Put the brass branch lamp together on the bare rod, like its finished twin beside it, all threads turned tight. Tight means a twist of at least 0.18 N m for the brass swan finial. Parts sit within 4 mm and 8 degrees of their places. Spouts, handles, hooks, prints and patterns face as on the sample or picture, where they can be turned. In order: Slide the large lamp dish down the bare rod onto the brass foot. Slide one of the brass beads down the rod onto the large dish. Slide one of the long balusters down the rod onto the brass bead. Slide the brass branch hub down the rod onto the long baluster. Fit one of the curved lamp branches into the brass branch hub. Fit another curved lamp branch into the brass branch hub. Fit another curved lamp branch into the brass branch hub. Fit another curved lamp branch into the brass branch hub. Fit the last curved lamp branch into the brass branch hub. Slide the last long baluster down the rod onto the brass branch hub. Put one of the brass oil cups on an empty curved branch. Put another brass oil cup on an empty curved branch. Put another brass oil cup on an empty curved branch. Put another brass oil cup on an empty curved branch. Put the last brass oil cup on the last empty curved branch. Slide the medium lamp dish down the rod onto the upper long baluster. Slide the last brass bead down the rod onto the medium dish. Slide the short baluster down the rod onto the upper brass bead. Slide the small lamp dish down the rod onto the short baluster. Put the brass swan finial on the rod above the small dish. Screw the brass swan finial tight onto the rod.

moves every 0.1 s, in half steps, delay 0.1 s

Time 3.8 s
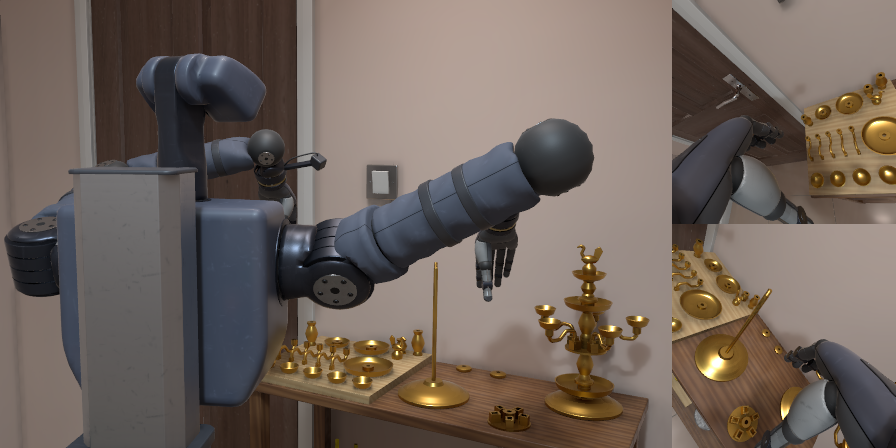C507 R572567569500600500515500599096t515488623i521606624m504606625r487607622l472604602e568504467 L475551619500600500486500401096t515512623i521394624m504394625r487393622l472396602e392521595

hold
R500496500 L500496500
R500484500e500484500 L500484500e500484500
R500468500e500466500 L500468500e500468500
R499456499e500458500 L499456499e500458500
R499448499e499458499 L499448499e501454499
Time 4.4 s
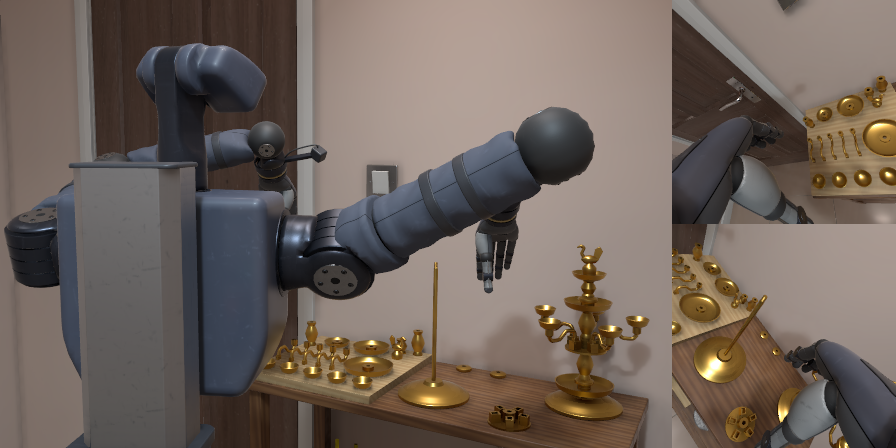C507 R572562569500600500515500599096t515488623i521606624m504606625r487607622l472604602e568501467 L475546619500600500486500401096t515512623i521394624m504394625r487393622l472396602e392517595

R500448500e499460499 L500450500e501454499
R500458500e500460500 L500458500e500458500
R500464500e500460500 L500462500e499460501
R500462500e500460500 L500462500e500460500
R500460500e500460500 L500460500e500462500
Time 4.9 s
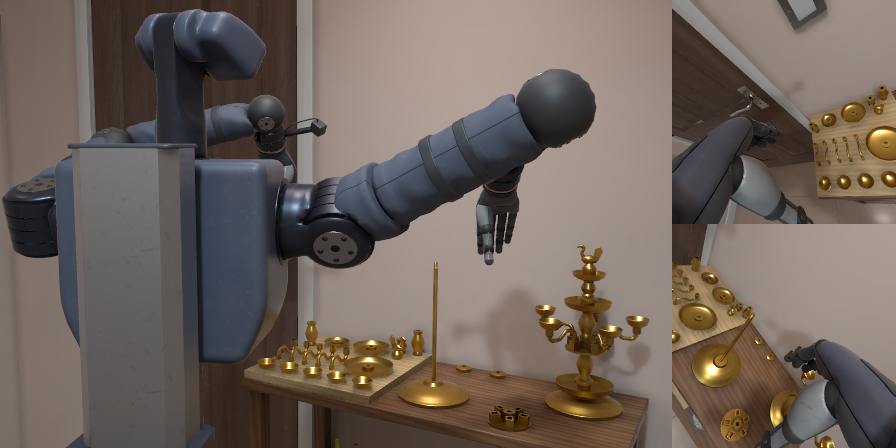C507 R572550569500600500514500599096t515488623i521606624m504606625r487607622l472604602e567489466 L475534619500600500486500401096t515512623i521394624m504394625r487393622l472396602e392505594

R500460500e500460500 L499460499e500462500
R499462499e500462500 L499462499e499462501
R499468499e501462501 L499470501e499464501
R500482500e501468501 L499482501e499476501
L500494500
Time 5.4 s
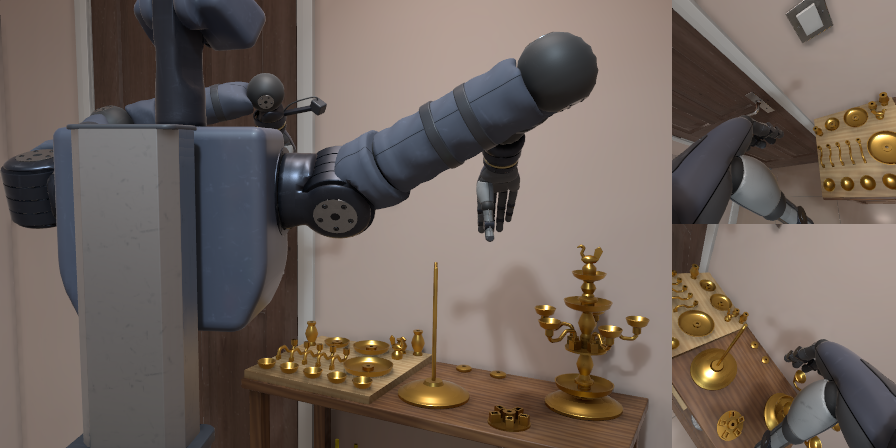C507 R572540569500600500515500599096t515488623i521606624m504606625r487607622l472604602e568479466 L475524619500600500486500401096t515512623i521394624m504394625r487393622l472396602e392494594

hold
hold
hold
hold
B503500496
B512500483
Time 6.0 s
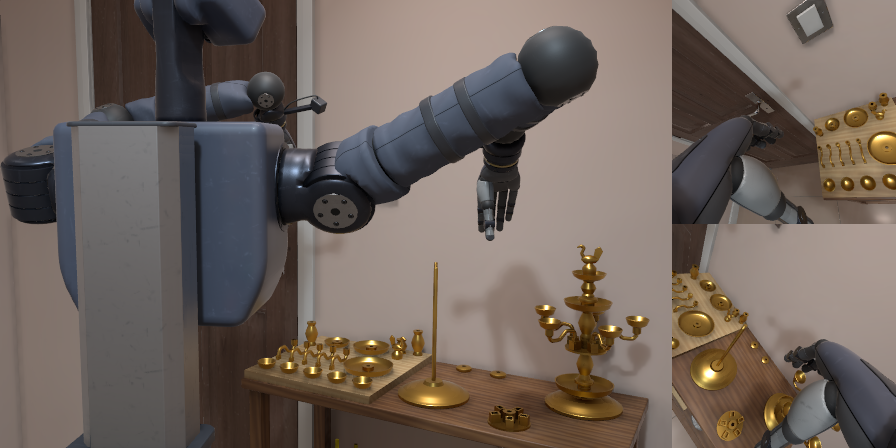C507 R572540569500600500515500599096t515488623i521606624m504606625r487607622l472604602e568477467 L475524619500600500486500401096t515512623i521394624m504394625r487393622l472396602e392493595

B525499465
R504502504 B536498450
L508506509 B543498441
B546497437
B545497437
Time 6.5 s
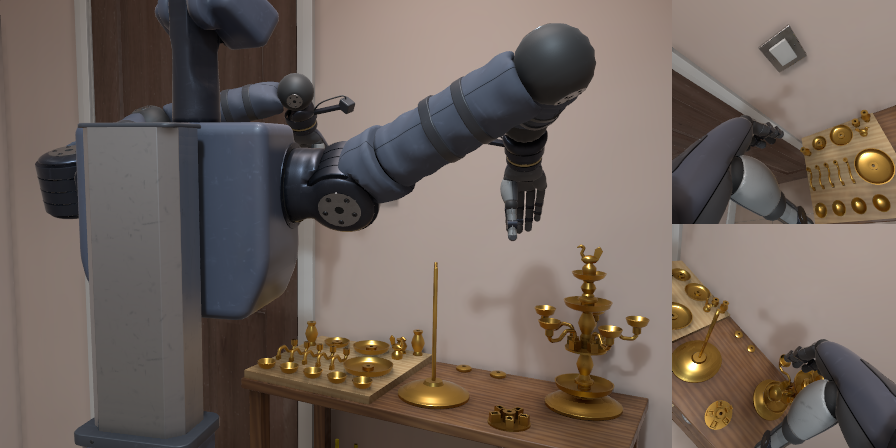C507 R585539564500600500528500596096t515488623i521606624m504606625r487607622l472604602e566477463 L496524628500600500472500404096t515512623i521394624m504394625r487393622l472396602e411493615

B540498445
L499496496 B531499459
B520499473
B508500488
R493496499 L490496496
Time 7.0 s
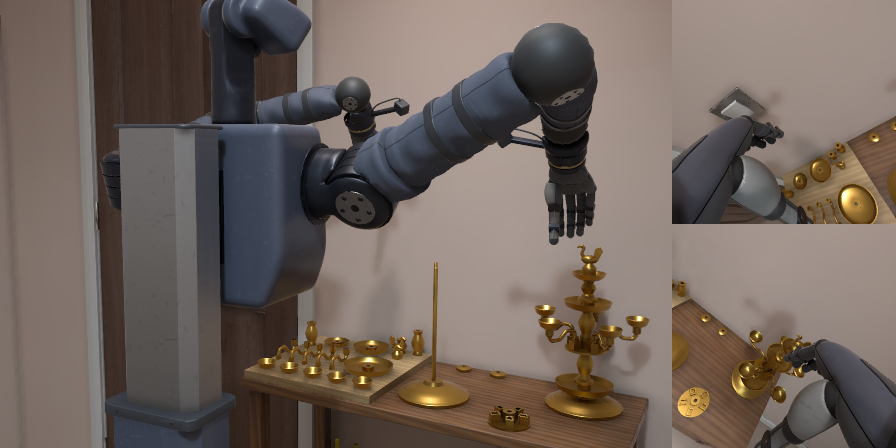C507 R601540556499600500546501589096t515488623i521606624m504606625r487607622l472604602e564477460 L527524635500600500454500411096t515512623i521394624m504394625r487393622l472396602e440493638

hold
L496498499
hold
hold
hold
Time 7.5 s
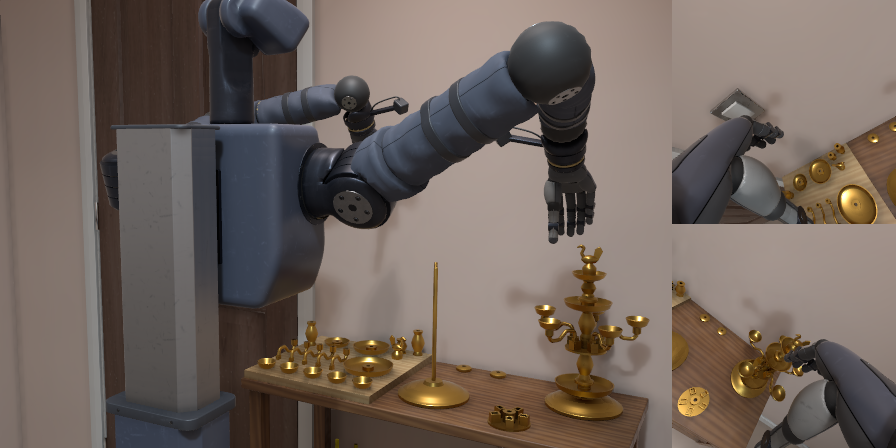C507 R601539556500600500546500589096t515488623i521606624m504606625r487607622l472604602e564477460 L526524635500600500454500411096t515512623i521394624m504394625r487393622l472396602e439493638

hold
hold
hold
hold
Li499500500m500508500r500503501
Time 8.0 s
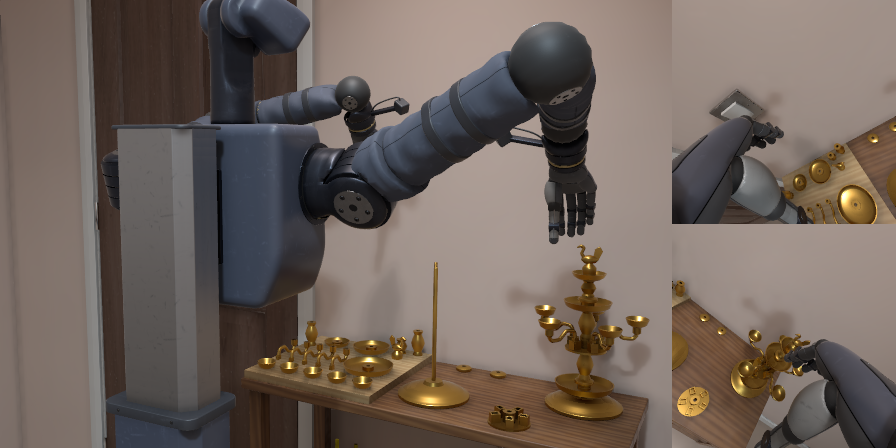C507 R601539556500600500546500589096t515488623i521606624m504606625r487607622l472604602e564477460 L526524635500600500454500411096t515512623i521394624m504394625r487393622l472396602e439493638

Li497500500m500530494r500525500l501510505
Li495500500m501552474r501555484l504540505
Li495500500m502549454r502557458l507562483
Lm502528459r502535448l506550456
Lm501508477r501511468l503521457
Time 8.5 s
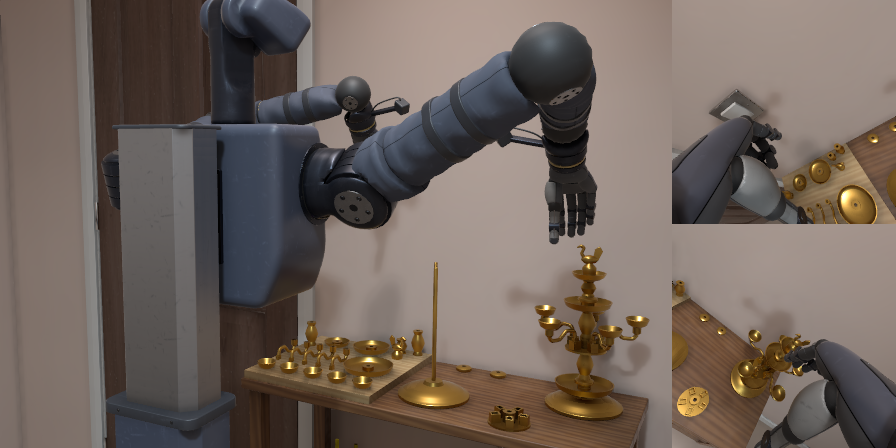C507 R601539556500600500546500589096t515488623i521606624m504606625r487607622l472604602e564477460 L526524635500600500454500411076t515512623i516395624m505448598r488449603l476440605e439493638

Ll500501478
Lr501500498l500499495
Lr501500498l501500498
L500506500t500499500r500500498l501500498
L499516499499502499500t500498501i500502501r500500498
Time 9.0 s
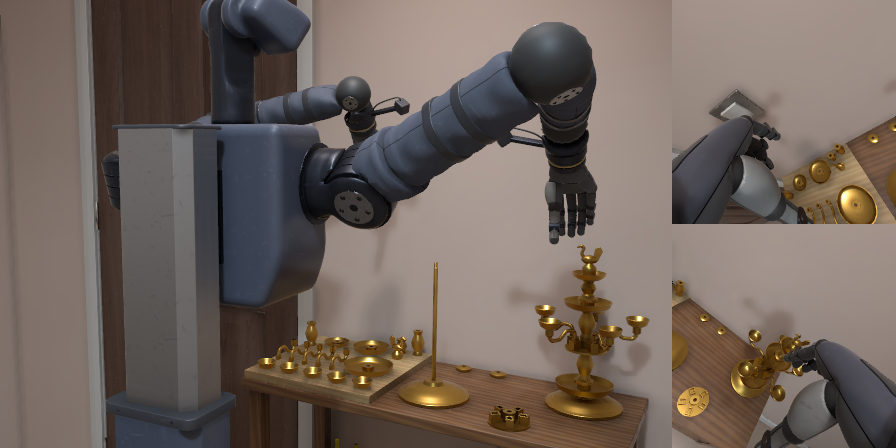C507 R601539556500600500546500589096t515488623i521606624m504606625r487607622l472604602e564477460 L526524635500600500454500411072t515512623i515395624m506456575r490460569l479461562e440493638

L497530500497506497500r500500498l500500498
L496544499499508496500t500496501i500504501r500500498
L494554500497508494500t500497501i500503501
L494562500497510494500t500495501i500504501
L496568499497512494500t500494501i500506501m500500499r500499499l500500499
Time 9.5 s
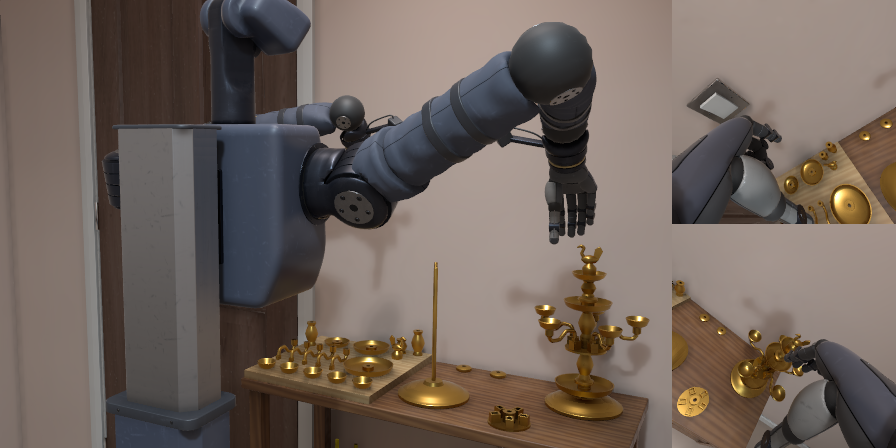C507 R601540556500600500546500589096t515488623i521606624m504606625r487607622l472604602e564477460 L525535634503600498449500414066t515508624i515399625m506456575r490460567l479461560e436499641

L496568496496512493500t500498500i500502500
L496566499496510493500t500496501i500505501
L494568500494510494500t500482502i501518502m500500497r500500498l500499498
L494568500494510494500t500497499i500503499m500500501r500500501l500500501
L494568497497512494500t500503498i500497498m500500501r500500501l500500501
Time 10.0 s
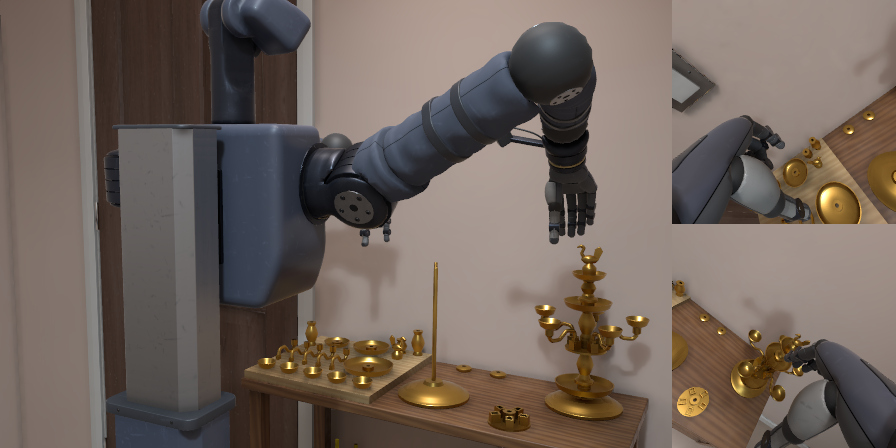C507 R601539556500600500546500589096t515488623i521606624m504606625r487607622l472604602e564477460 L524554634509599493440500420044t515494627i516414627m506456572r490460565l479461558e429512644

L496566499497512494500t500506498i500495498
L496566499494510494500t500498500i500503500
L496568499494510494500t500481500i500520500m500500498r500500498l500500498
L496568499496512496500t500497499i500505493m500500501r499500500l501500500
L494568500496512496500t500500494i500499492m500500501l500500501
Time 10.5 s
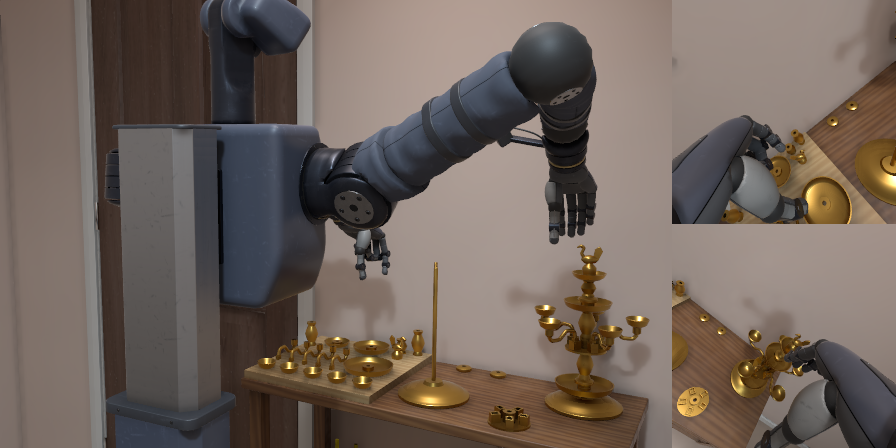C507 R601540556500600500546500589096t515488623i521606624m504606625r487607622l472604602e564477460 L523573633512599488432500427036t515489625i515421625m506456573r490460565l479461559e423524645

L496566499494510494500t500498496i500497500m500500501l500500501
L496568499494510494500t501482497i501513501m500500497r500500497l500499498
L496568499494510494500t500501497i500502492m500501500r501500500l501500500
L494568500494510494500t499503491i499496492m500500501
L494566500494510494500i499493493
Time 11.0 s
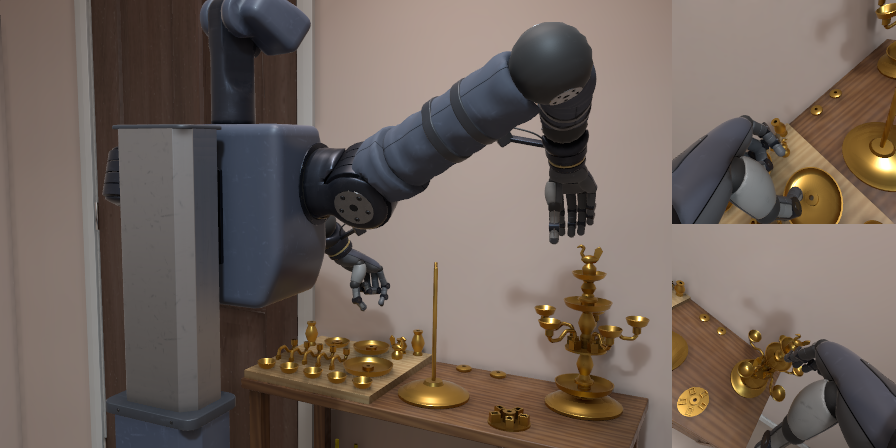C507 R601539556500600500546500589096t515488623i521606624m504606625r487607622l472604602e564477460 L523592632515597481424499434030t516485619i516423616m506457573r490460565l479461559e418535644

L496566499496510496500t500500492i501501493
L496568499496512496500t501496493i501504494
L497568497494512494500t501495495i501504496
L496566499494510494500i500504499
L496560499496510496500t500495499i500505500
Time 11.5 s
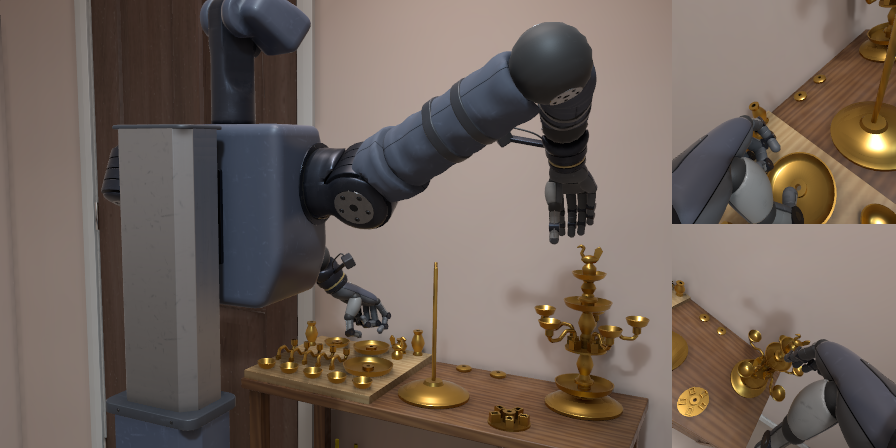C507 R601540556500600500546500589096t515488623i521606624m504606625r487607622l472604602e564477460 L521612632517595474417500444028t516483607i516424607m506456574r491460566l479461560e415546641

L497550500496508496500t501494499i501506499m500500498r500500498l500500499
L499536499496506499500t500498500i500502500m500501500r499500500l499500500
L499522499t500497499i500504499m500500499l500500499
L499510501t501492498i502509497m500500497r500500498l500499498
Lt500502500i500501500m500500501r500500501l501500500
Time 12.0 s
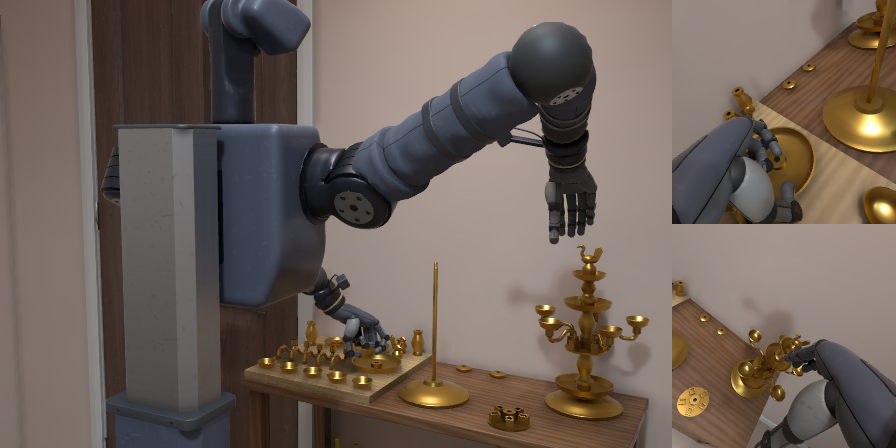C507 R601540556500600500546500589096t515488623i521606624m504606625r487607622l472604602e564477460 L521621631517594471415500448019t516477606i517430607m506456573r490460566l478461559e416549639

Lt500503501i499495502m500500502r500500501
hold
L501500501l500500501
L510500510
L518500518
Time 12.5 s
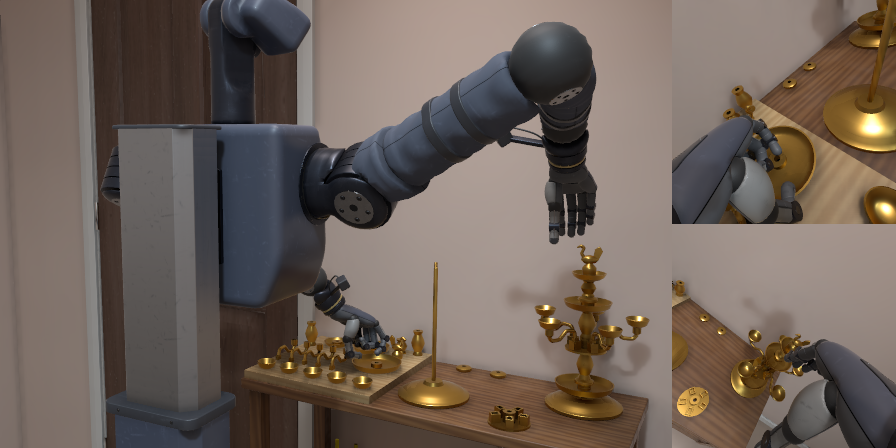C507 R601539556500600500546500589096t515488623i521606624m504606625r487607622l472604602e564477460 L521621632517594471415500448021t516478606i517428608m506456574r490460566l479461559e416549639

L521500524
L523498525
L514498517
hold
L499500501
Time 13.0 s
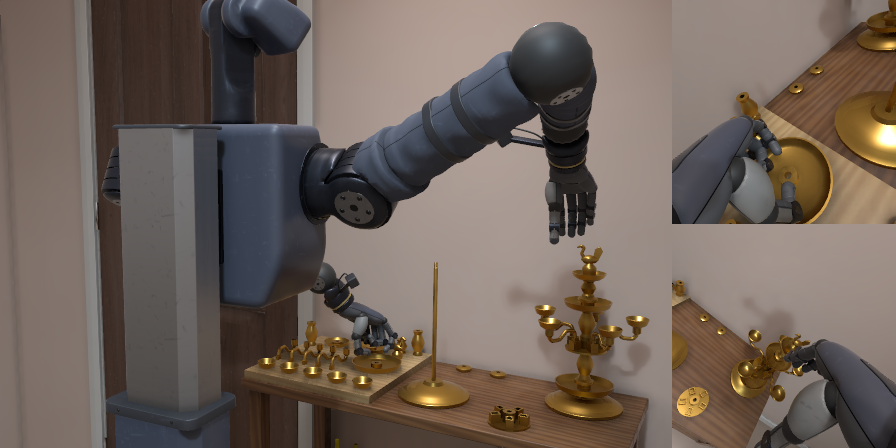C507 R601540556500600500546500589096t515488623i521606624m504606625r487607622l472604602e564477460 L526621637517594471415499448021t516478606i517428608m506456574r490460566l479461560e422547640

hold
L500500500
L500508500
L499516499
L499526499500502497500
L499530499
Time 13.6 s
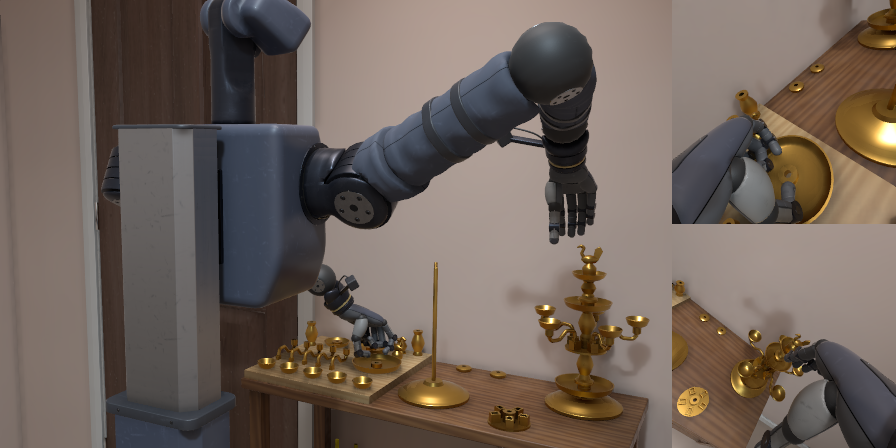C507 R601540556500600500546500589096t515488623i521606624m504606625r487607622l472604602e564477460 L526623637517594471415500448021t516478606i517428608m506456574r490460566l479461560e422548639

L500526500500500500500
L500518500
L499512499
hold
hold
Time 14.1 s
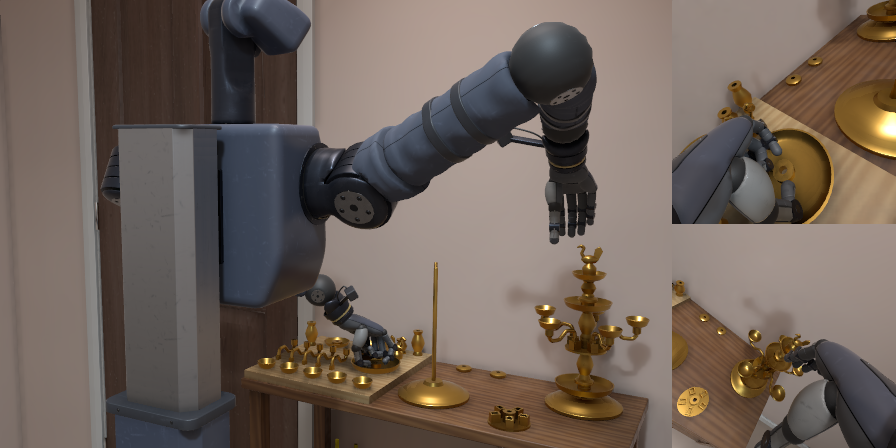C507 R601539556500600500546500589096t515488623i521606624m504606625r487607622l472604602e564477460 L526628637518594471414500448020t517477606i517428608m506456574r490460566l479461560e423550638

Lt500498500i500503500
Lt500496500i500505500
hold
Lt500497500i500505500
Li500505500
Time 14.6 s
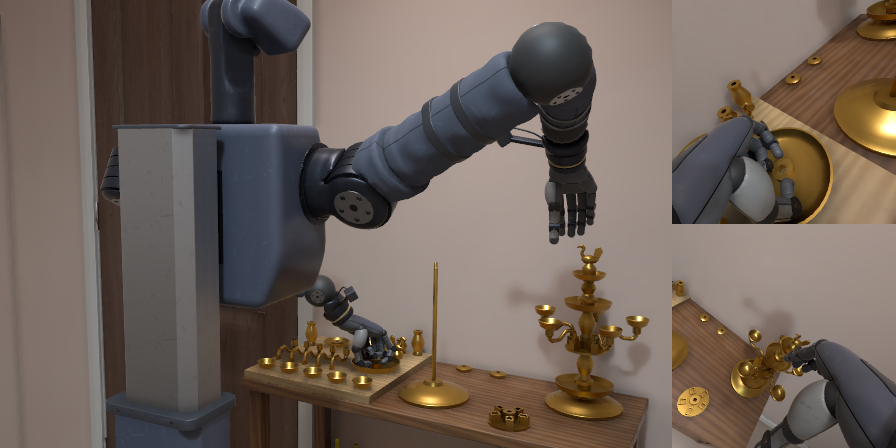C507 R601539556500600500546500589096t515488623i521606624m504606625r487607622l472604602e564477460 L526628637518594471414500448015t517474606i517433608m506456574r490460566l479461560e423550638

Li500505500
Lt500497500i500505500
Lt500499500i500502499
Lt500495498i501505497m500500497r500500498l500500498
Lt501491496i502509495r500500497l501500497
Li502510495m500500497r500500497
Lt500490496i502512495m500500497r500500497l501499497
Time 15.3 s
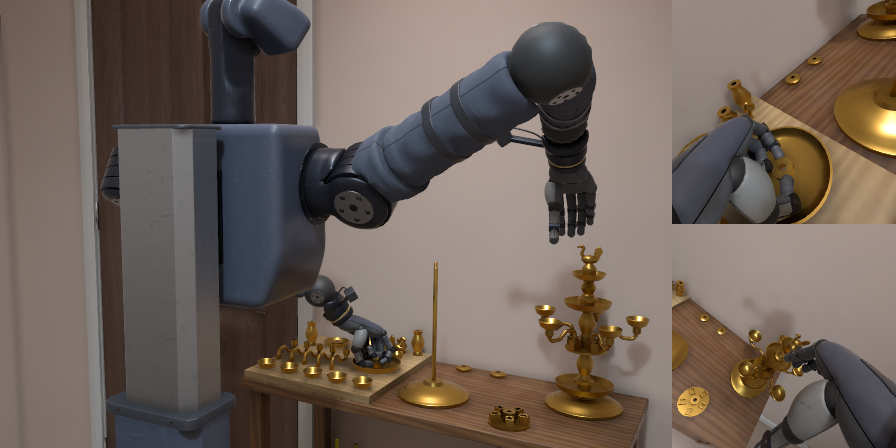C507 R601539556500600500546500589096t515488623i521606624m504606625r487607622l472604602e564477460 L526628637518594471414500448010t518471606i518436608m506456572r490460564l479461557e423550638

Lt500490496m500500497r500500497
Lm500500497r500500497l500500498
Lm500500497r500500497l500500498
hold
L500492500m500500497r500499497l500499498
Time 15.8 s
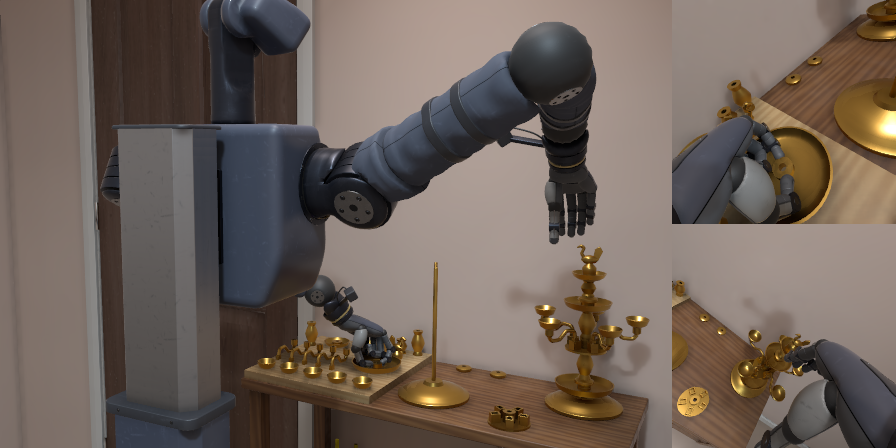C507 R601539556500600500546500589096t515488623i521606624m504606625r487607622l472604602e564477460 L526628637518594471414500448010t518471606i518436608m506456567r490460559l479460554e423550638

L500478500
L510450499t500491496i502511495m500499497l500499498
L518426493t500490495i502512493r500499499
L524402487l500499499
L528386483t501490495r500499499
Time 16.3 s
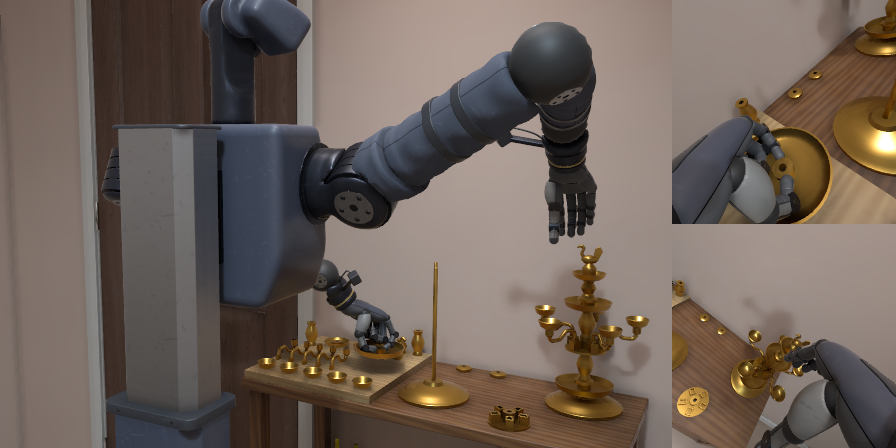C507 R601539556500600500546500589096t515488623i521606624m504606625r487607622l472604602e564477460 L528617636518594471415500448010t517471607i518437609m506455563r490459557l478459551e422546640

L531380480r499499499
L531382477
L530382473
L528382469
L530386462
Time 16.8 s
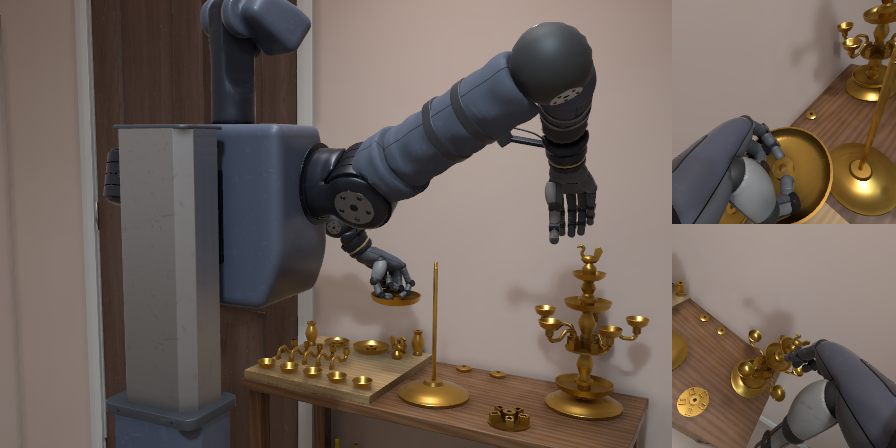C507 R601540556500600500546500589096t515488623i521606624m504606625r487607622l472604602e564477460 L537584630518594471415500448010t518471607i518437609m506455563r489458556l478458551e427531644

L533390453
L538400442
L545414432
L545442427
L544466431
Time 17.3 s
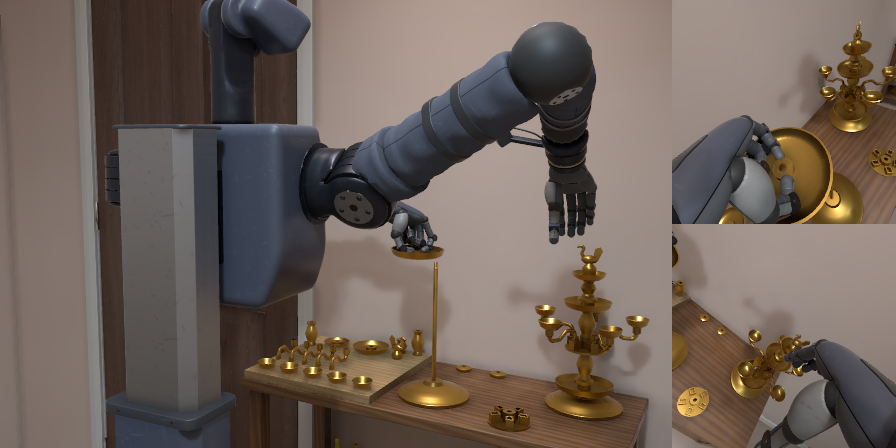C507 R601540556500600500546500589096t515488623i521606624m504606625r487607622l472604602e564477460 L547558614518594471414500448010t518471607i518437609m506455563r489458556l478458551e439517642

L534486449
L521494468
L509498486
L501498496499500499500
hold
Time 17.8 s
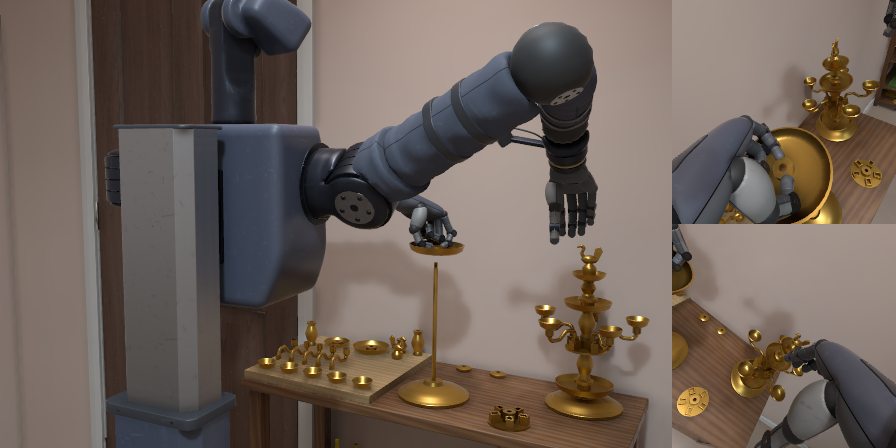C507 R601540556500600500546500589096t515488623i521606624m504606625r487607622l472604602e564477460 L554555604518594471414500448010t518471607i518437609m506455563r489458556l478458551e449514638

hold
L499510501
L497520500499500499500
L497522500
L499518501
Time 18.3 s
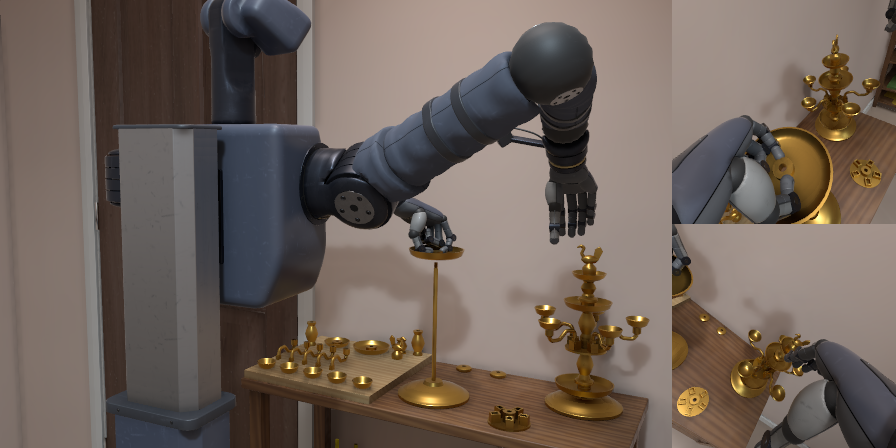C507 R601540556500600500546500589096t515488623i521606624m504606625r487607622l472604602e564477460 L554559604519593470415500448010t518471607i518437609m506455563r489458556l478458551e449515638

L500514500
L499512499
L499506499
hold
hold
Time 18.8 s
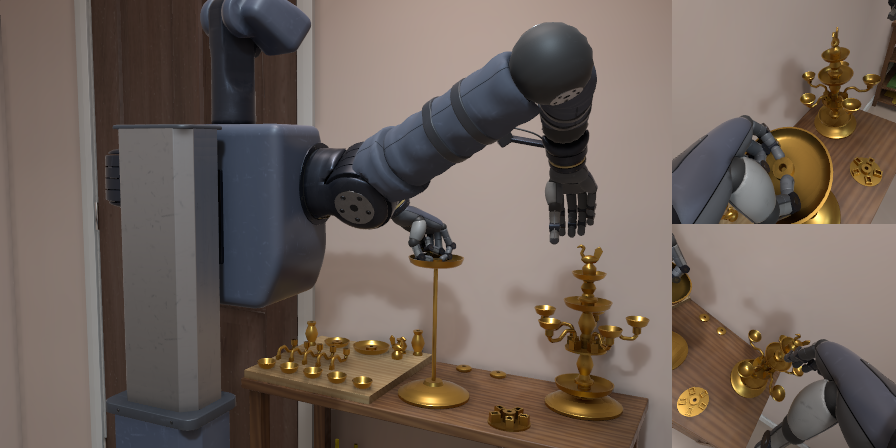C507 R601540556500600500546500589096t515488623i521606624m504606625r487607622l472604602e564477460 L554562604519593470415500448010t518471607i518437609m506455563r489458556l478458551e449518638

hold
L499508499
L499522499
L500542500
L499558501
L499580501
